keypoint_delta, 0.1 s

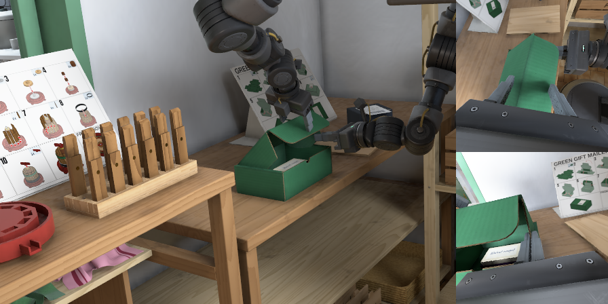R 210 494 1729, -78 13 61, 61 -2 79, 2. L 138 420 1635, 19 80 58, 77 25 -59, 70. Base. Camera 1331, -3 28 96, 100 10 0

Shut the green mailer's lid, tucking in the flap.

R501500500501498502495498495 L493517505485501511494492503 B500500500
